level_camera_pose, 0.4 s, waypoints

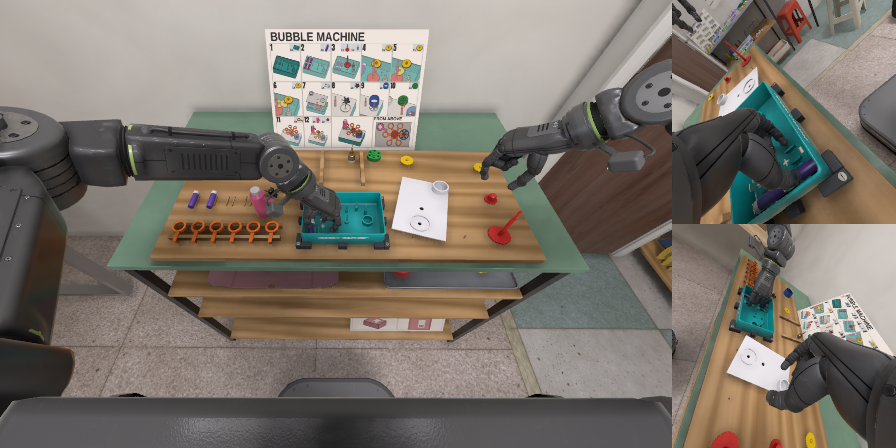R 290 335 334, 0 100 0, -86 0 51, 20, tips 12 17 104, 12 62 105, 6 37 62, -8 34 56, -18 33 50. L -32 482 335, -14 99 0, -99 -14 1, 24, tips 10 -13 104, 13 -62 105, 5 -37 62, -8 -33 55, -18 -33 50. Base. Head 0 54. Camera 523, 0 82 58, 100 0 0
R573584334500600500414500551020t500500500i500500500m500500500r500500500l500500500 L492621334486599500401486501024t500500500i500500500m500500500r500500500l500500500 B500500500 E500500

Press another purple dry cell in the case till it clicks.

R573584334500600500414500552020r500499500l501500499 L492623333486599500401486501010t505495500m500500499r500500498l501500499 B500500501
